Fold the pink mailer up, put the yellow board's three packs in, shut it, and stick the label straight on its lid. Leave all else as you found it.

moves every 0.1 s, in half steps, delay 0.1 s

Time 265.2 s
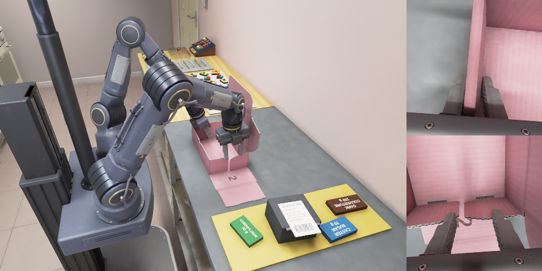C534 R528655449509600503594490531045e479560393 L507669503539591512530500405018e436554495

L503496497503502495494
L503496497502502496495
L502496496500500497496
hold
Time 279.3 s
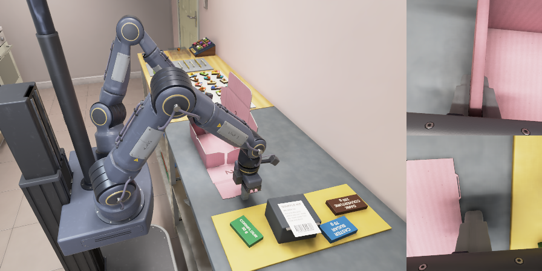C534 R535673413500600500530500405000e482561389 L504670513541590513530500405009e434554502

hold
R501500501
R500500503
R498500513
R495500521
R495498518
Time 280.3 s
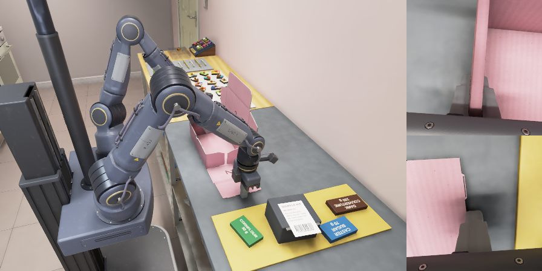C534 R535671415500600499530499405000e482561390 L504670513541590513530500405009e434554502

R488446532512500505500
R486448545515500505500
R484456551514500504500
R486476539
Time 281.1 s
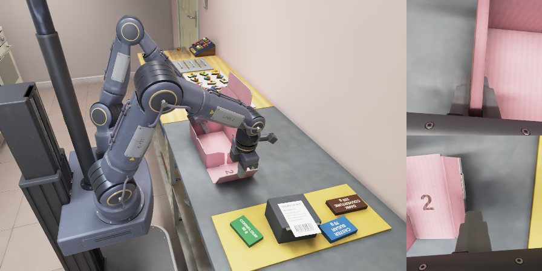C534 R532656424497600509530510405000e475557386 L504670513541590513530500405009e434554502

R522552443
R520572447
R512578468
R500548500504498502500
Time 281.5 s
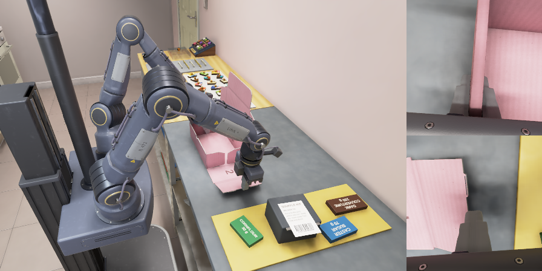C534 R535666415496599510530510405000e480560385 L504670513541590513530500405009e434554502

R492514521510500502509
R491482526518500505500
R492462524529500509530
R493454522535500512500
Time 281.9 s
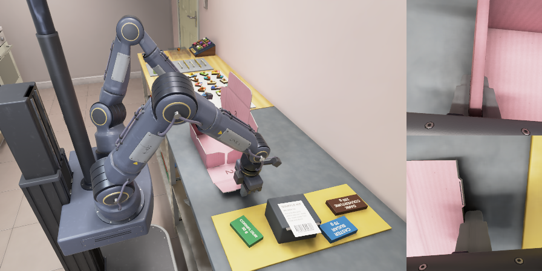C534 R534671417494598517530518406000e483563383 L504670513541590513530500405009e434554502

R491456526535500512540 L498526504
R491462526529500509500
R492470524524500506533
R491478526518500505500
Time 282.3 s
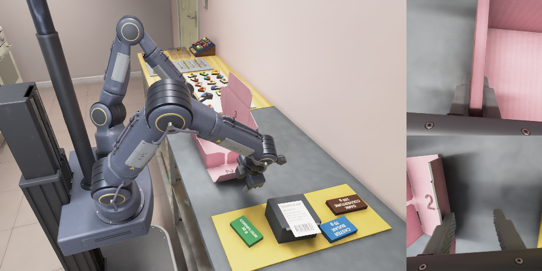C534 R533661422487590541527543414051e482563375 L504670513541590513530500405009e434554502

R490484531515500505525
R488488535515500505500
R488490540517500507500
R483492550519500507500
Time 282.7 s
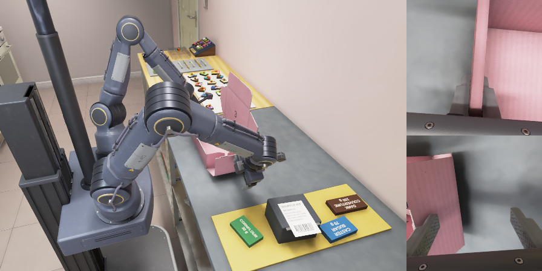C534 R531657427483583553525555421090e482563373 L504670513541590513530500405009e434554502

R480494558524500508500
R479496564529498509500
R479496567532500509500
R477494571529500509500
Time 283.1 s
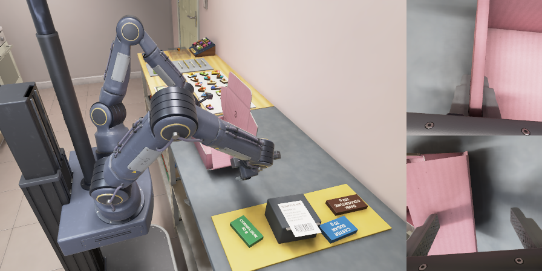C534 R527656439478571567522570432090e485566372 L504670513541590513530500405009e434554502

R476492572521500505495
R475488571506500492500
R472484565491500478486
R477490550479500473500
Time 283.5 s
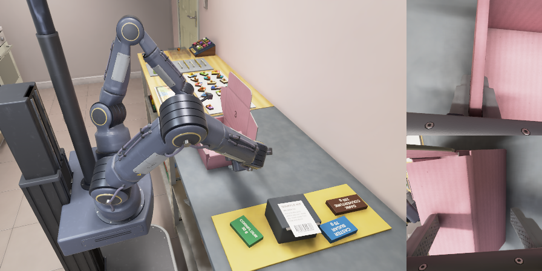C534 R523654454477559577520580444090e488569373 L504670513541590513530500405009e434554502

R488504529473504473478
R496514514472506474500
R498518507472506474491
R500522506472506474500
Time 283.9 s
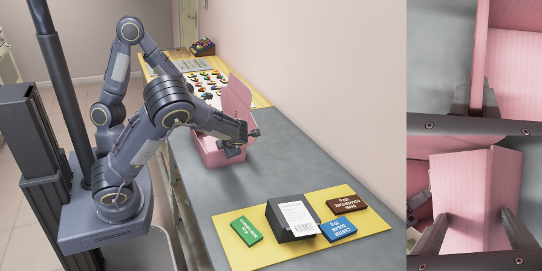C534 R520654461493576565533563430068e481561380 L504670513541590513530500405009e434554502

R498520507472506474493
R501522504473508476500
R501522504473510476490
R504524502473512476490
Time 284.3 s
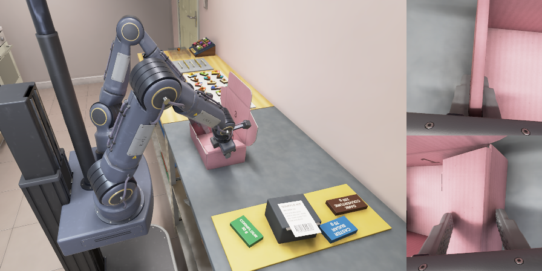C534 R520658461512587547539539417053e473556390 L504670513541590513530500405009e435554502

R502526506474510477490
R504530502474512477500
R503534500477512477500
R506536495481512485500
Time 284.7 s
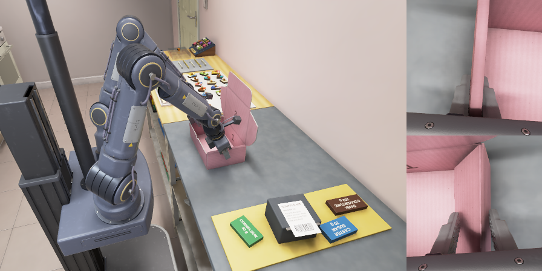C534 R521662460533591526536514408036e461553408 L504670514541590513531500405009e435554502

R508534488485508492493
R509524484490506498500
R507514483
hold
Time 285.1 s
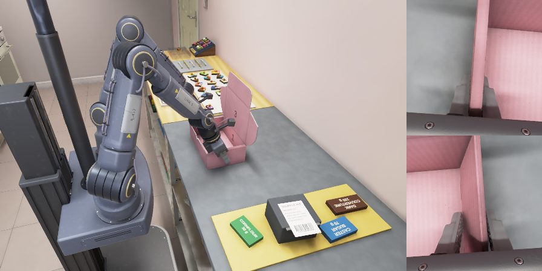C534 R522668458542590514531500405029e455555423 L504670514541590513530500405009e434554502

hold
hold
R502502493499500499485
hold
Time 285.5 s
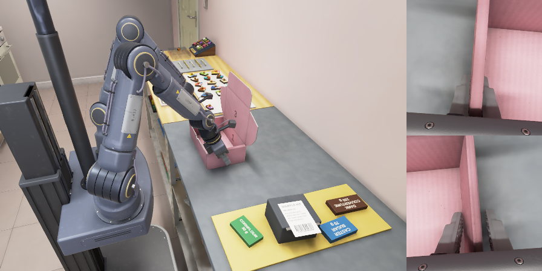C534 R523668457541590514531501405029e456555422 L504670514541590513530500405009e434554502

hold
hold
hold
R502500496499500501497
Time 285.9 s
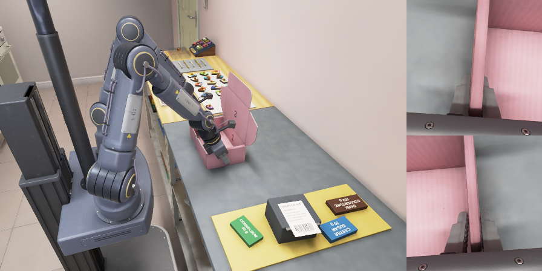C534 R522668457542590514531500405014e456555423 L504670514541590513530500405009e434554502

hold
hold
hold
hold
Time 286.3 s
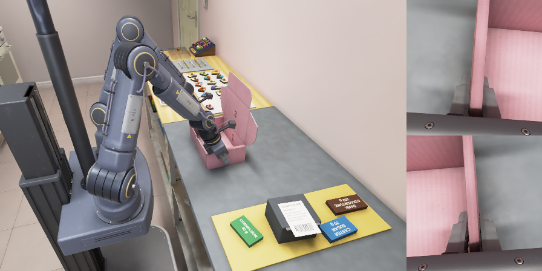C534 R523668457541590514531500405012e456555422 L504670514541590513530500405009e434554502

R500500500500500500500 L500500500500500500500
hold
hold
hold
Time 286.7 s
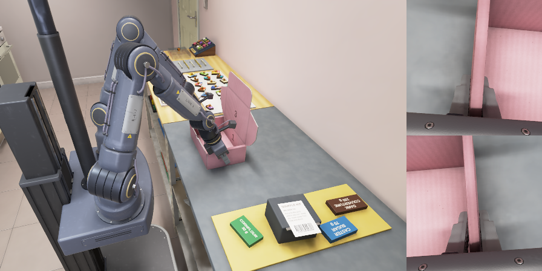C534 R523668457541590514531500405012e456555422 L504670514540591512530500405010e434554502

hold
R499500496 L497512500502500496500
R499500493 L499522501503500495500
L497524503502500493500
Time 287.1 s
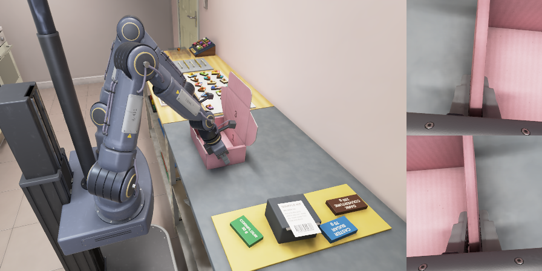C534 R523668457541590514531500405012e456555422 L504670514540591512530500404009e434554502

R502502496 L497524503502500493500
hold
hold
R501500499499500499497
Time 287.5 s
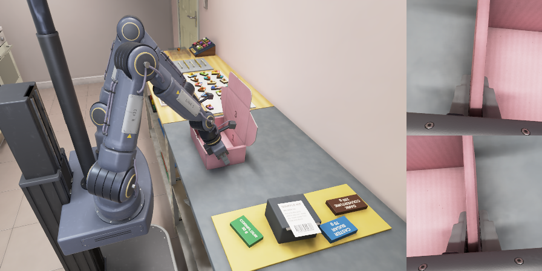C534 R523668456541590514531501405012e456555422 L504670514540591512529500404009e434554503

hold
hold
R500500497500502500509
hold
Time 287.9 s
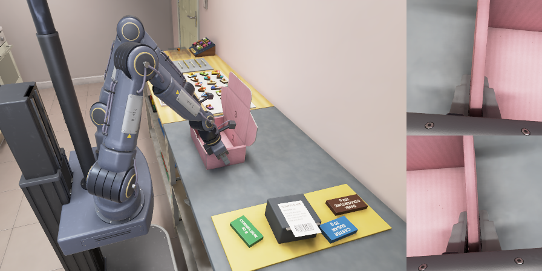C534 R523668456542590514531500405010e456555422 L504670514540591512529500404009e434554503

R501500499500500500497
hold
R501500499500498500497
hold
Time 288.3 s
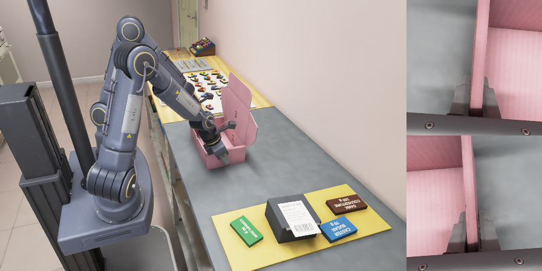C534 R523669456542590513531500405011e456555423 L504670513540591512529500404009e434554503

R500508497
R499508499
R500500500500500500500 L500500500500500500500
hold
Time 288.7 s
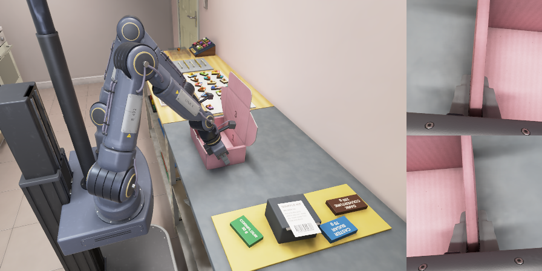C534 R523669456542590513530499405009e456555423 L504670513540591512530500404009e435554502

R500500500500500500496
R499500499500498500497
hold
L499500499500500497509
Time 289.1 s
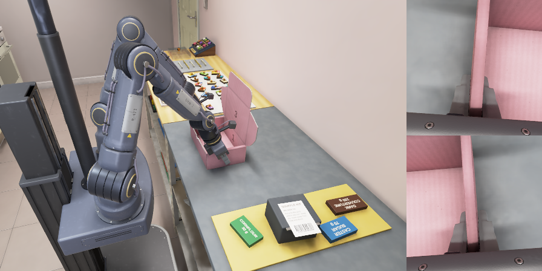C534 R523669456542590513530499405009e455556423 L504670514539591512530500404009e434554503

R497514497 L499508499502500496500
R496532498503498500500 L499520501502500493500
R496542496 L499524501
R496550496500498503509 L497524503502500493500
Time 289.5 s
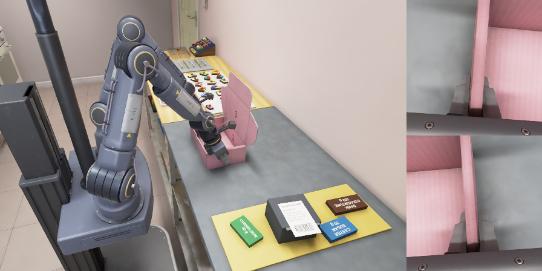C534 R523669456543589513530500405009e456555424 L504670514540591512530500405010e435554503

R495548497
hold
hold
hold
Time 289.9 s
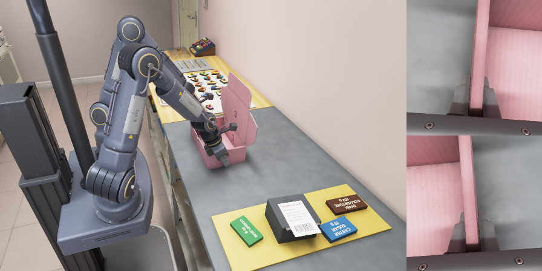C534 R522671456538592512530500405010e459556423 L504670514540591512530500405010e435554503

R504516499503498492490 L499522501
R504500499503498492510
R504496499
hold
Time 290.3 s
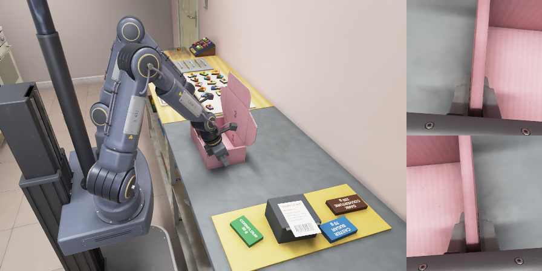C534 R522670456538592512530500405009e458556422 L504670514540591512530500404010e434554503

R503498500503496492500
hold
hold
R500494497502500496520
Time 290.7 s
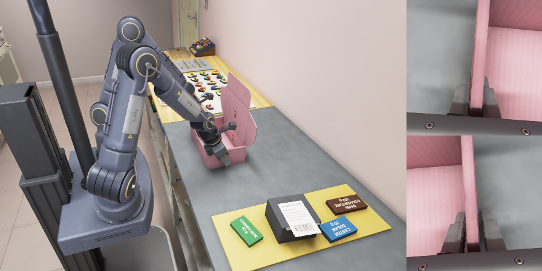C534 R523670456540590513531500405020e457556422 L504670514540591512530500405010e434554503

R500456497
R500410500
R499382496
R502380485499496501500
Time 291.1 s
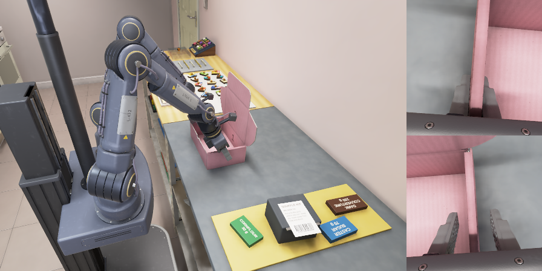C534 R523657456542590514531500405040e452552416 L504670513540591512530500405010e434554503

R507406456494480502500
R510440427487460503500
R511476410483444505500
R513496403483436505500
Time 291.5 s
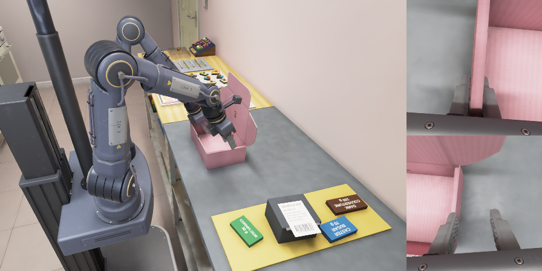C534 R524639444536592517551495414040e449548394 L504670513540591512530500404010e435554503

R514506402481436506500
R514508402481436506528
R516510398481434506500
R515512396481432506500
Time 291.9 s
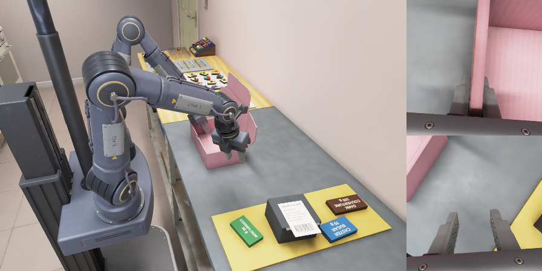C534 R527640422523595519585490449040e452549378 L504670513539591512529500404010e434554503

R515512393481432506500
R515512393480434504500
R518512391480432504500
R518510393480434504500
